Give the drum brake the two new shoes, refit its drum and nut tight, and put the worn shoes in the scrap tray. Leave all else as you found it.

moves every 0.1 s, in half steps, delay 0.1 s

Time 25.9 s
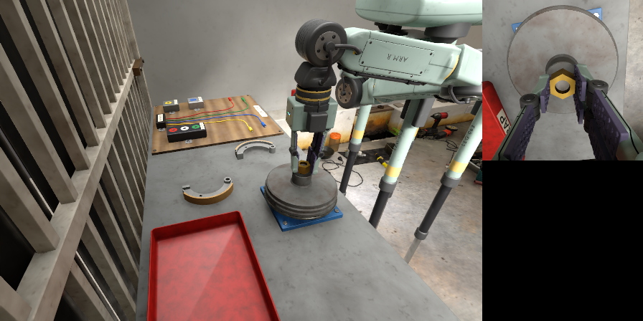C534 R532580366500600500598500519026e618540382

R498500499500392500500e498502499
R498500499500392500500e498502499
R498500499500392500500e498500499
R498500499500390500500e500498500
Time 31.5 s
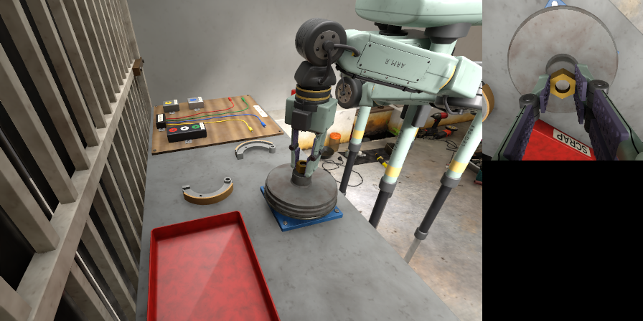C534 R532580366500600500578500437027e617545380

R500498500500422500500
R500496500500402500500
R500494500500398500500
R500494500500398500500e500490504
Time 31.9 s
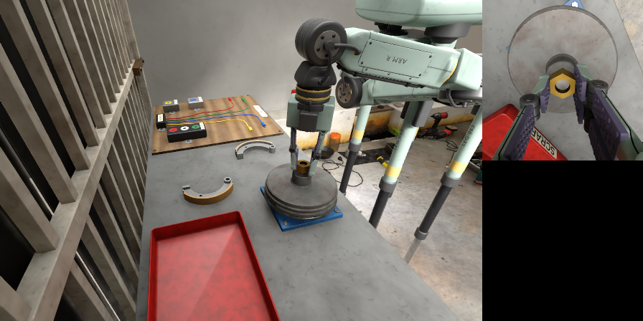C534 R532580366500600500597500478026e618541382

R500494500500396500500e497498501
R500492500500396500500e497498501
R498492499500396500500e497494501
R498492499500398500500e497496501
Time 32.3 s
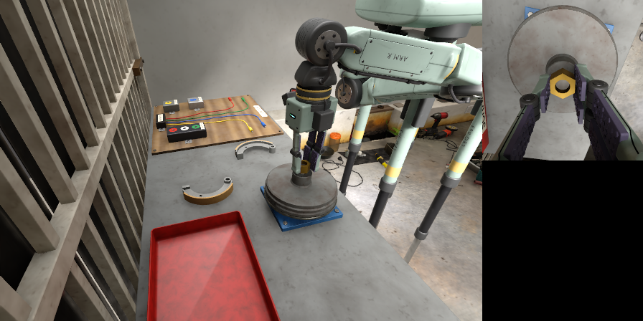C534 R532580366500600500586500551026e618540383

R498492499500398500500e496496500
R498492499500398500500e500500500
R498492499500398500500e496500498
R498492499500398500500e496498500
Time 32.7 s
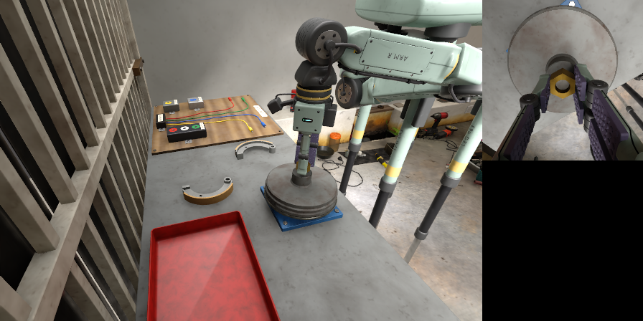C534 R532580366500600500527500596026e619540383

R498492499500396500500e496498500
R498492499500396500500e497494501
R498492499500394500500e497494501
R498492499500398500500e496498500
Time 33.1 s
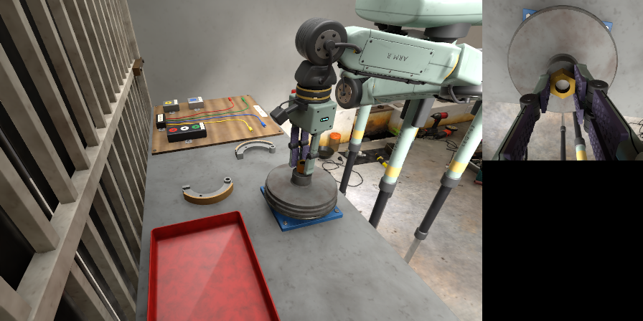C534 R532580366500600500453500588026e619540382

R499492497500398500500e496500500
R499492497500398500500e496500498
R499492497500398500500e497496501
R499492497500398500500e497496501
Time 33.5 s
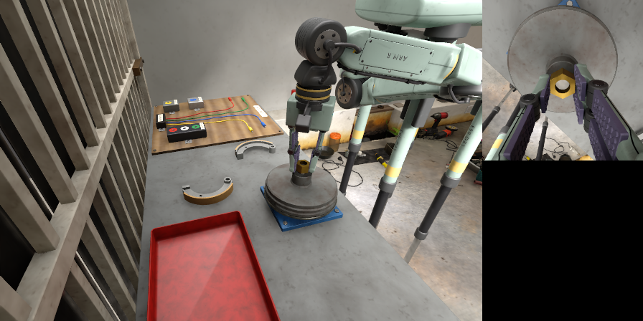C534 R532580366500600500408500540026e618540382

R499492497500398500500e497494501
R499492497500396500500e497494501
R499492497500394500500e497496501
R499492497500396500500e497498501
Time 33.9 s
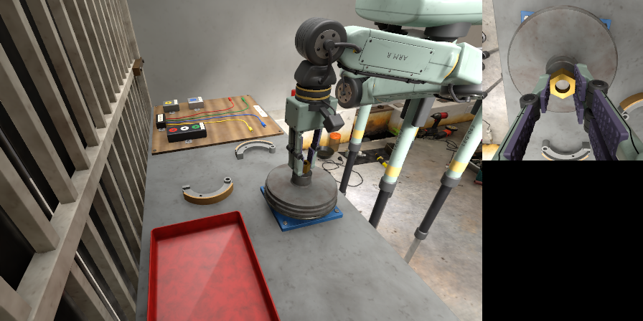C534 R532580366500600500410500457026e618539383

R501492498500404500500e498492504
R501494498500438500500e498490504
hold
hold
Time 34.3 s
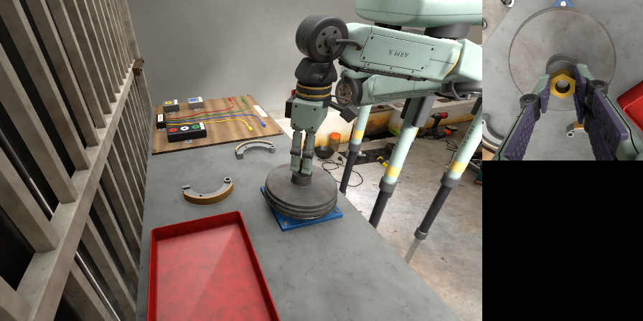C534 R532578366500600500451500413026e618538383

hold
R500482500e495508496
R500466504500504500500e490500498
R497468518500514500500e491494501
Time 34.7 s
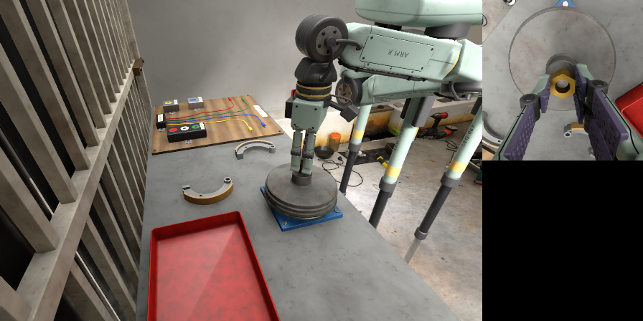C534 R532578366500600500454500411026e618539383

R493478536500526500500
R491494553500532500500
R488508558500536500500
R488516558500536500500
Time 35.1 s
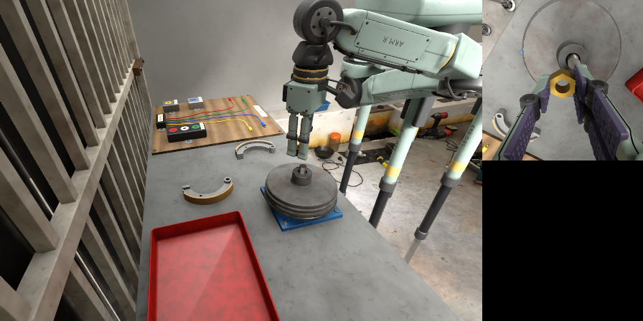C534 R531573373500600500440500420026e617538383

R488522558501538498500
R489528556501538498500
R490532554502536501500
R491536551502536501500
